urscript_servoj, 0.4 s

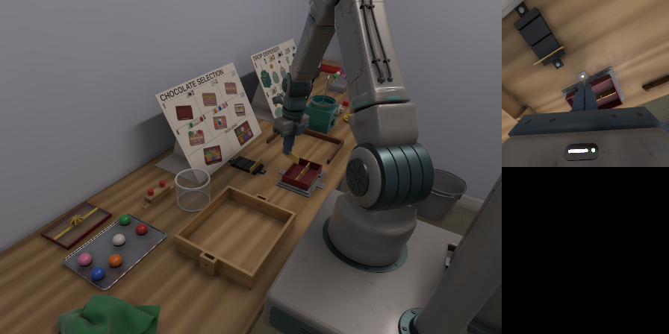R joints 46 38 -2 113 2 29 -26, 379 -343 88, 0 0 -100, -39 -92 0, 1. Torso joints 593. Base. Camera 50 521 636, 39 -73 -56, -86 -50 6
servoj([0.8004, 0.6666, -0.0279, 1.9679, 0.0394, 0.5048, -0.4561])
rq_move(253)
set_torso([0.593])
set_base([0.000, 0.000, 0.0000])

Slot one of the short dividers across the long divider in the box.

servoj([0.9307, 0.6444, 0.0432, 2.0248, -0.0682, 0.4754, -0.7334])
rq_move(255)
set_base([0.000, 0.000, -0.0002])
